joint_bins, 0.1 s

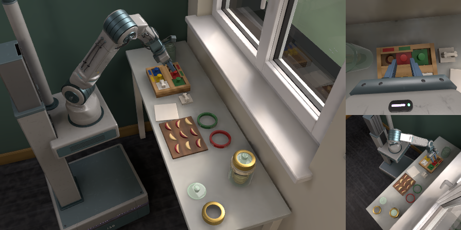R joints 44 34 69 126 99 -42 89, 542 62 91, 47 -8 -88, -17 -99 0, 36. Torso joints 395. Base. Camera -58 -1118 1079, 32 63 -71, 89 -46 -1

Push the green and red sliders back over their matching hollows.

128 128 128 128 127 128 128 83 128 128 128 128
